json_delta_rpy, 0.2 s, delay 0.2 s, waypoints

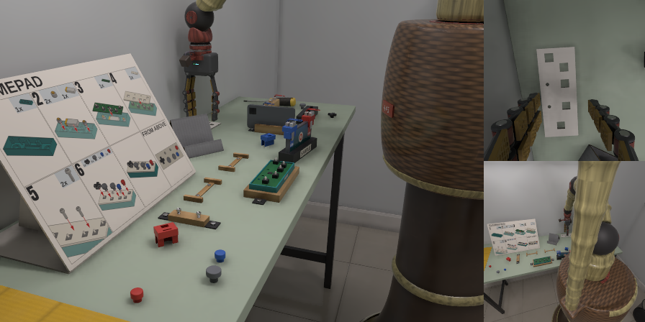R 627 -361 53, 0 0 -100, -88 47 0, 66. Base. Camera 587 939 382, -6 -94 -35, -100 6 0

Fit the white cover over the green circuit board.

{"arm": {"position": {"x": 1.5, "y": -8.1, "z": -22.0}, "rotation": {"roll": 0.1, "pitch": 0.1, "yaw": 0.1}}, "base": {"forward": 0.3, "left": 0.1, "turn_left": 0.0}}
